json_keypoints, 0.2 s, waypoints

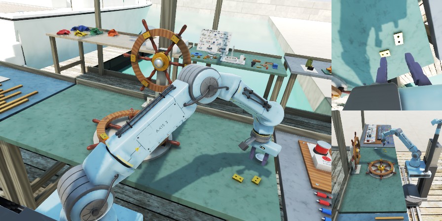R 518 -420 104, 0 0 -100, -40 -92 0, 37. Base. Camera -251 -288 651, 84 26 -48, 34 -94 8
{"arm": {"points": [517.8, -419.7, 224.3, 529.3, -393.6, 104.2, 506.6, -446.3, 104.3]}, "base": [0.0, 0.0, 0.000]}

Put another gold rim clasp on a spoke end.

{"arm": {"points": [510.2, -440.9, 187.3, 520.7, -414.0, 67.2, 500.1, -468.2, 67.3]}, "base": [0.0, -0.1, 0.000]}
